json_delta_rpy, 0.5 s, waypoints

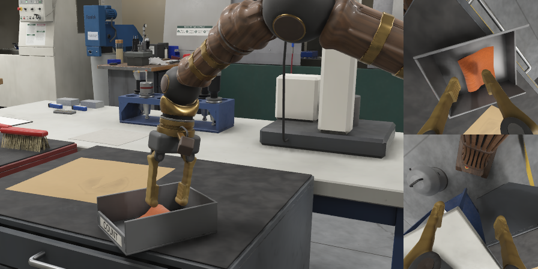R 364 15 1032, 0 0 -100, 0 100 0, 100. L 423 620 939, -3 15 -99, -21 97 15, 46. Camera -406 832 1250, 92 -31 -22, -32 -95 0

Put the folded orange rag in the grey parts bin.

{"right": {"position": {"x": -0.1, "y": -0.3, "z": -0.3}, "rotation": {"roll": 0.0, "pitch": -0.1, "yaw": 0.0}}, "left": {"position": {"x": -10.2, "y": -9.3, "z": 111.0}, "rotation": {"roll": -4.8, "pitch": -1.2, "yaw": -0.1}, "grip": 0.89}}
